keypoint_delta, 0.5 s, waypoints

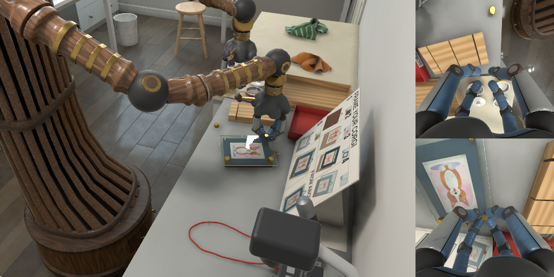R 222 778 980, 0 100 0, 80 0 60, 12, tips 0 -15 179, 16 0 179, 0 17 179, -16 0 179. L 129 699 1211, -1 100 0, -93 -1 -37, 30, tips 0 25 179, 25 0 179, 0 -25 178, -25 0 179. Base. Camera 822, 1 63 77, 100 -2 0

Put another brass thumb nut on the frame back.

R500501501507500526493500474t500509495i488500494m499486493r512499494 L500500500500500500500500500t500501500i499500500m500501500r500500500 B500500500
